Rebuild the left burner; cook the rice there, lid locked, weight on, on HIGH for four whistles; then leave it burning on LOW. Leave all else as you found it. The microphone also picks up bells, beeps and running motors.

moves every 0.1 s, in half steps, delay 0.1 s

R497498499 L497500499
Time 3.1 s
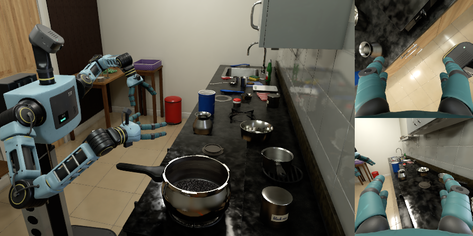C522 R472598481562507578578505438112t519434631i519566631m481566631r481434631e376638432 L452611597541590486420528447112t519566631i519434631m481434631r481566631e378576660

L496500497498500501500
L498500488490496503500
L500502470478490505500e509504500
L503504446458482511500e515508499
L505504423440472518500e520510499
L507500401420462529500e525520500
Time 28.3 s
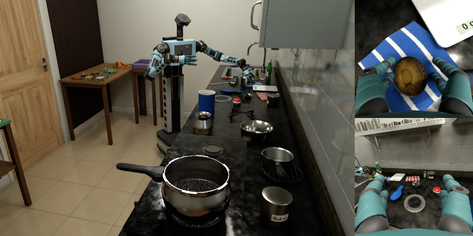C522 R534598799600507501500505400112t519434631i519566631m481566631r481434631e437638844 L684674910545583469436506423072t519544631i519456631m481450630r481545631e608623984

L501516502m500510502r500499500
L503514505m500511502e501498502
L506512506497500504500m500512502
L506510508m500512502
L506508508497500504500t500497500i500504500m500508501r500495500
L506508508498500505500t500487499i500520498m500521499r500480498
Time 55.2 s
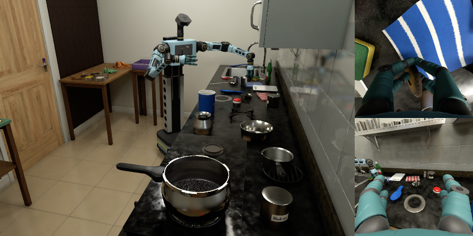C522 R535598799600507501500505400112t519434631i519566631m481566631r481434631e436638845 L685668929506600497452500412000t519506629i519495629m481485630r481512629e622595976

L496498502t500502501
Lt500501500i500499500
Lt500499499i500501499m500502499r500497499
Lt500493497i500509495m500510496r500488496
Lt500488494i500517490m500518492r500480491
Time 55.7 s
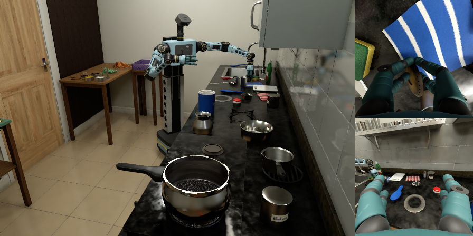C522 R535598799600507501500505400112t519434631i519566631m481566631r481434631e436638845 L685668929506600497452500412000t519508630i519493630m481485630r481515630e622595976

Lt500491496i500513493m500515494r500484493
Lt500499499i500503498m500505498r500496498
Lt500502501i500498501m500500501r500500499
Lt500502501m500501500
Lm500501500r500499499
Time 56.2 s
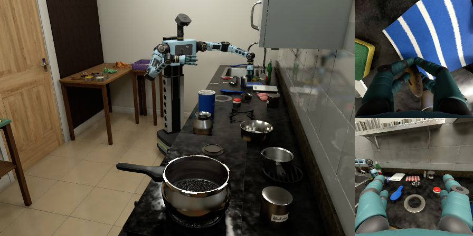C522 R535598799600507501500505400112t519434631i519566631m481566631r481434631e436638845 L685668929506600497452500412000t519507630i519493629m481485630r481514630e622595976

Lt500498499i500504498m500504498r500494498
Lt500492496i500512494m500513495r500486495
Lt500488494i500518490m500518492r500480491
Lt500492496i500513493m500514494r500485493
Lt500499500i500503499m500504499r500495499
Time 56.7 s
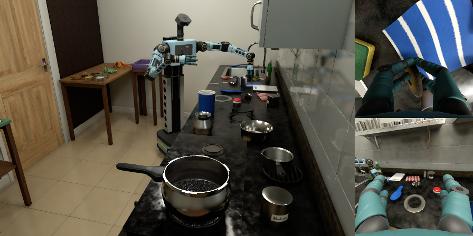C522 R535598799600507501500505400112t519434631i519566631m481566631r481434631e436638845 L685668929506600497452500412000t519506629i519495628m481486630r481512630e622595976

Lt500502501i500498501m500499500r500500499
Li500498501r500500499
Lt500501500r500499499
Lt500498499i500503499m500504499r500495499
Lt500492496i500512494m500513495r500487495
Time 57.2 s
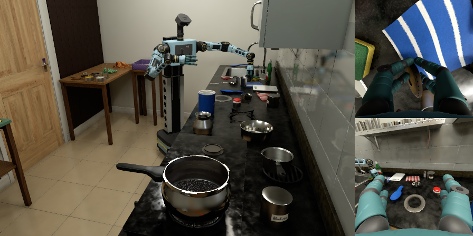C522 R535598799600507501500505400112t519434631i519566631m481566631r481434631e436638845 L685668929506600497452500412000t519508630i519493629m481485630r481514630e622595976

Lt500488494i500518490m500519492r500481491
Lt500492496i500513493m500514494r500485494
Lt500499500i500502499m500504499r500496499
Lt500502501i500497501m500499500r500501500
Lr500499500
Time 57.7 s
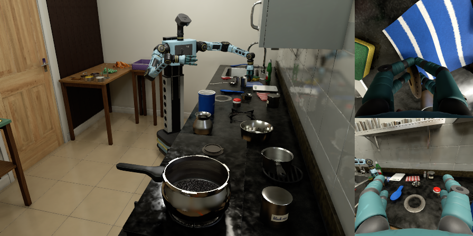C522 R535598799600507501500505400112t519434631i519566631m481566631r481434631e436638845 L685668929506600497452500412000t519507629i519494629m481486629r481513630e622595976

Lr500499499
Lt500495497i500508496m500508497r500491496
Lt500489494i500516491m500516493r500483492
Lt500488494i500517490m500518492r500482491
Lt500494498i500509496m500509497r500490496
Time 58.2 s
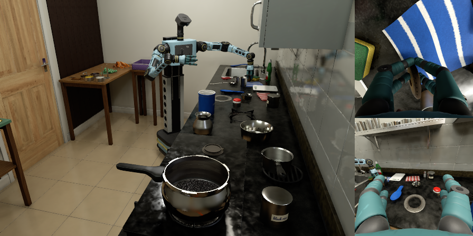C522 R535598799600507501500505400112t519434631i519566631m481566631r481434631e436638845 L685668929506600497452500412000t519506628i519495628m481487629r481512629e622595976

Lt500502501i500498501m500499500r500500501
Lt500502501m500499500
hold
Li500501500m500501500r500498499
Lt500494498i500509496m500510497r500490496
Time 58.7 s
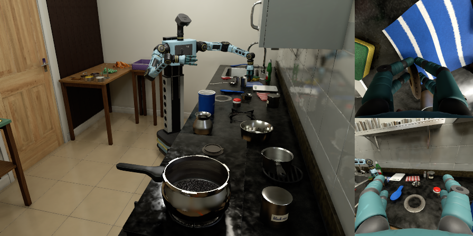C522 R535598799600507501500505400112t519434631i519566631m481566631r481434631e436638845 L685668929506600497452500412000t519508629i519493629m481485629r481513630e622595976

Lt500488494i500517491m500518493r500482491
Lm500517493
Lt500497498i500505497m500506498r500493497
Lt500502501i500498501m500498501r500501500
Lt500502501i500498501
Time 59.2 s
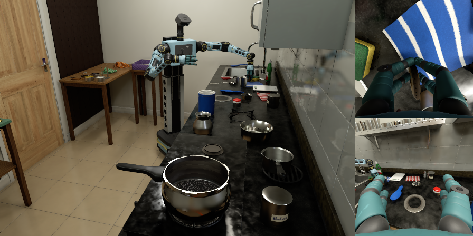C522 R535598799600507501500505400112t519434631i519566631m481566631r481434631e436638845 L685668929506600497452500412000t519507629i519495628m481487629r481512629e622595976

hold
Lt500497499i500504498m500505498r500494498
Lt500491496i500513493m500514494r500486494
Lt500488494i500517490m500518492r500482491
Lt500493497i500511495m500512495r500488495
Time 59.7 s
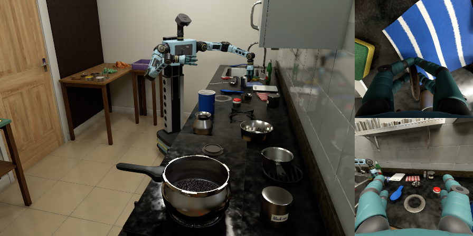C522 R535598799600507501500505400112t519434631i519566631m481566631r481434631e436638845 L685668929506600497452500412000t519506629i519495628m481487629r481511629e622595976

Lt500501500i500501500m500501500r500499500
Lt500502501i500498501m500499500r500501501
hold
Lm500501500r500499500
Lt500494497i500508496m500510497r500490496
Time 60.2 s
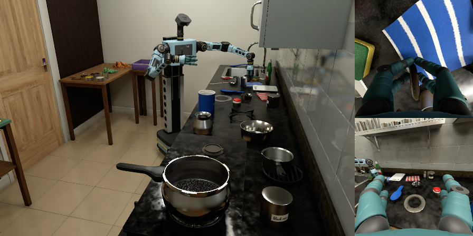C522 R535598799600507501500505400112t519434631i519566631m481566631r481434631e436638845 L685668929506600497452500412000t519508630i519493629m481485630r481513630e622595976

Lt500488494i500517490m500518492r500482491
Lt500485491i500522486m500523488r500477487
Lt500492496i500512494m500513494r500487494
L496494502t500499500i500502499m500503499r500497499
L496484502t500503501i500497501m500499500r500502500
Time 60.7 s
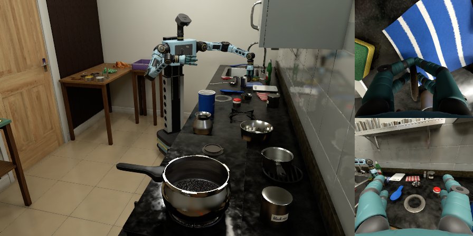C522 R535598799600507501500505400112t519434631i519566631m481566631r481434631e436638845 L685668929506600497452500412000t519506628i519495628m481487629r481511629e622595976

L496474502t500503501i500497501m500499500r500501500
L496462502
L494454501t500494498i500508497m500509497r500491497
L494444501t500483492i500523486m500524488r500476488
L495440503t500476484i500534473m500536476r500465475
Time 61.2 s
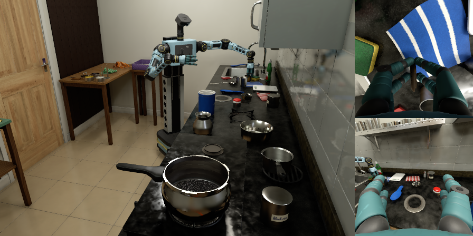C522 R535598799600507501500505400112t519434631i519566631m481566631r481434631e436638845 L685663929506600497452500412000t519508629i519493629m481486630r481512629e622589975

L496454502t500483490i500525483m500527484r500473484
Lt500490494i500516489m500519490r500482490
L496490502t500497498i500507496m500510496r500491496
Lt500503501i500497501m500500499r500501500
Lt500504502i500496502m500499501r500502501
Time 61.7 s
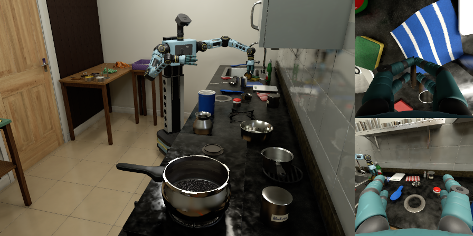C522 R535598799600507501500505400112t519434631i519566631m481566631r481434631e436638845 L685656929506600497452500412000t519507628i519495628m481487629r481511629e622582975

L495496503m500499500
Lt500494497i500508496m500510496r500490496
Lt500489495i500515492m500515493r500485493
Lt500490495i500515492m500514494r500486493
Lt500504503i500494504m500496504r500503504
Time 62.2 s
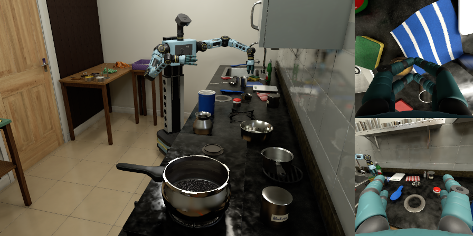C522 R535598799600507501500505400112t519434631i519566631m481566631r481434631e436638845 L685656929506600497452500412000t519506628i519495628m481493627r481505627e622582975

Lt500505503
Lt500504502i500495503m500497504
Lt500500501i500499501m500501502r500499502
Lt500498500i500502500m500504500r500496500
Lt500497500i500503500m500505500r500496500
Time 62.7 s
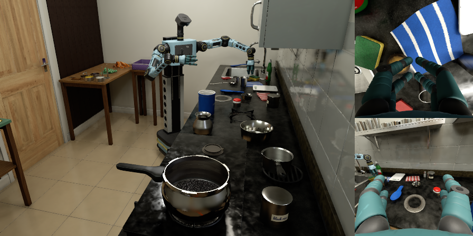C522 R535598799600507501500505400112t519434631i519566631m481566631r481434631e436638845 L685656929506600497452500412004t519510631i519490631m481490631r481508631e622582975

Lt500496500i500503500m500505500
Lt500496497i500507496m500509496r500491496
Lt500491495i500514492m500516491r500483491
Lt500503499i500502498m500503497r500496497
Lt500525503i500476503m500478502r500522502
Lt500536502i500460502m500462501r500540501
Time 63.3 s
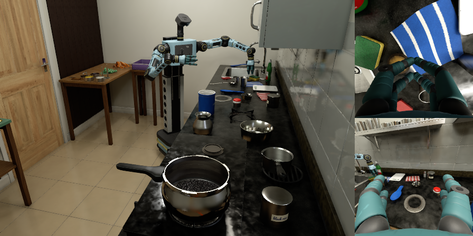C522 R535598799600507501500505400112t519434631i519566631m481566631r481434631e436638845 L685656929506600497452500412000t519507630i519494629m481493631r481505631e622582975

Lt500534500i500462501m500463500r500539500
hold
hold
hold
L496498502499500498500i500499500r500501500
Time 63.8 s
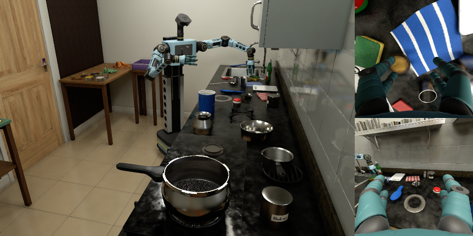C522 R535598799600507501500505400112t519434631i519566631m481566631r481434631e436638845 L685656929506600497452500412076t519546631i519454632m481455631r481545631e622582975

L498508510494500489500
L501518524488500481500
L504524537483500473500
L503526544481498472500
L503528544480498470500
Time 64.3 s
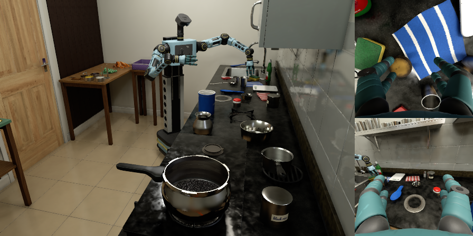C522 R535598799600507501500505400112t519434631i519566631m481566631r481434631e436638845 L686659931514599492451500413077t519547631i519453631m481453631r481546631e620575977

L503530544481498472500
L504530541482500471500
L504530541482500471500
L504528541481500469500
L502528538481498472500
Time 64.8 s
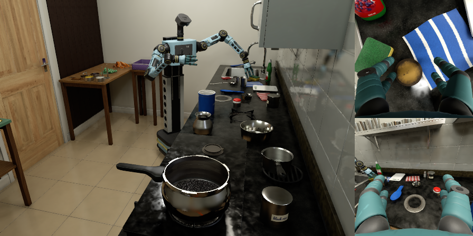C522 R535598799600507501500505400112t519434631i519566631m481566631r481434631e436638845 L687665940535591479452498412077t519547631i519453631m481453631r481546631e615568982

L501518527487500480500
hold
L498500505498500496500
hold
L498498501
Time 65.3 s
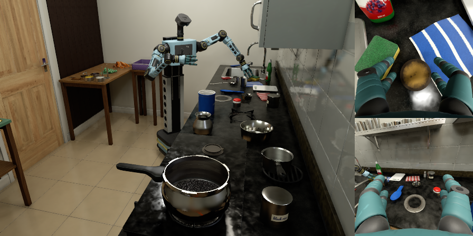C522 R535598799600507501500505400112t519434631i519566631m481566631r481434631e436638845 L688669945546584471452497413077t519547631i519453631m481453631r481546631e614569984

hold
L499498503500504500500t500497500i500503500m500504500r500497500
L501500502500514500500t500490500i500513500m500514500r500487500
L501500502500524500500t500496500i500505500m500506500r500495500
L502502499500532500500t500501500i500499500m500498500r500502500
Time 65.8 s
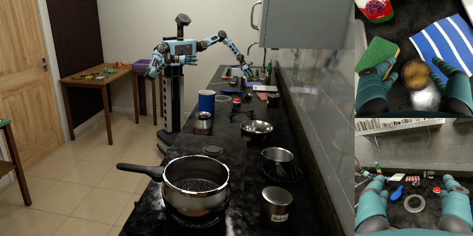C522 R535598799600507501500505400112t519434631i519566631m481566631r481434631e436638845 L689669945545584470448497414065t519541631i519460632m481460631r481540631e613570986

L502504499500536500500
L501504497500538500500
L501508497499532498500
L499510498499522498500
L497516499
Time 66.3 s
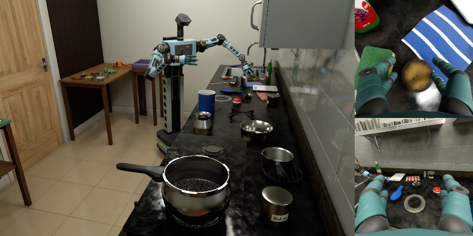C522 R535598799600507501500505400112t519434631i519566631m481566631r481434631e436638845 L689670944536584459429496429071t519544631i519456632m481456631r481544631e611580992

L498516501502504499500
L496518502
L498518501
L496520502
L498522501
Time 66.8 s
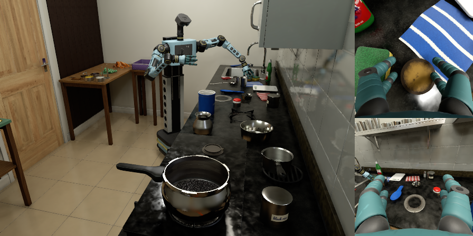C522 R534598799600507501500505400112t519434631i519566631m481566631r481434631e436638845 L689673944535584458427497431072t519544631i519456632m481456631r481545631e612583991

L498524501
hold
L499522503
hold
hold
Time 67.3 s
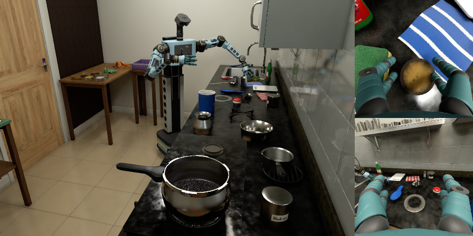C522 R534598799600507501500505400112t519434631i519566631m481566631r481434631e437638845 L689674944534584457428495431072t519544631i519456632m481456631r481544630e613584991

L498522501
L496524500506502494500
L495524498r500501502
L493526499
L496526500506500494500
hold
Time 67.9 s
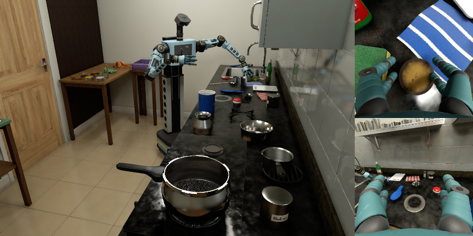C522 R534598799600507501500505400112t519434631i519566631m481566631r481434631e437638845 L688674943535584457428495431072t519544631i519456632m481456631r481542630e613584991

Lr500504502
Lr500505502
Lr500506503
hold
L498520501r500507502
L500510500r500508502
L500496500t500507500i500493499m500493500r500516500
L501482502507502496500r500517500
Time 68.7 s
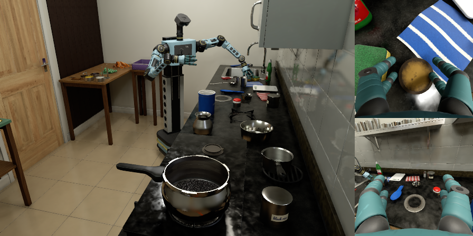C522 R534598799600507501500505400112t519434631i519566631m481566631r481434631e437638845 L688673943535584458428495431072t519544631i519456632m481456631r481542632e612583991

L501470502509502500500i500494500r500513498
L493474504518504509500i500497500r500503499
L490486503525506516500r500496499
L492496502530506523500r500493500
L494504501532506526500
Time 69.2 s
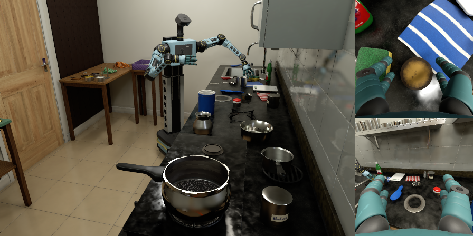C522 R534598799600507501500505400112t519434631i519566631m481566631r481434631e436638844 L687670944531588465426499433085t519551631i519449631m481449631r481556631e613579990

L494504501534506525500
L494504501534506525500
L492502502534506525500
L492504502531506524500
L492504502527504522500
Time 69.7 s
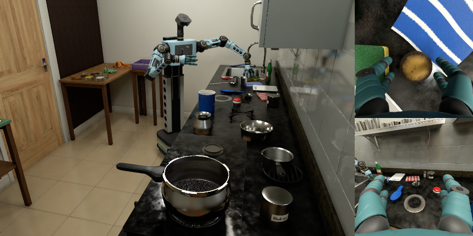C522 R535598799600507501500505400112t519434631i519566631m481566631r481434631e436638845 L686671944512598486423500436085t519551631i519449631m481449631r481552631e618584984

L494502501523504517500
hold
hold
hold
hold
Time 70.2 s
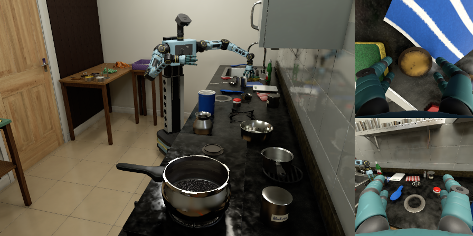C522 R535598799600507501500505400112t519434631i519566631m481566631r481434631e436638845 L685672945500600500421500438085t519551631i519449631m481449631r481552631e621590978

hold
L498500501
hold
L498500501
L498500501
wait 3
L495506498
L492514497
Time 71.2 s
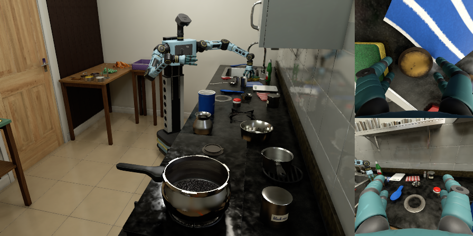C522 R535598799600507501500505400112t519434631i519566631m481566631r481434631e436638845 L685672945500600500421500438085t519551631i519449631m481449631r481552631e621591978

L493522499
L494522501t500495500i500505500m500505500r500496500
L496522502
L496518500t500495500i500505500r500496500
L496512500t500495500i500505500m500505500r500496500
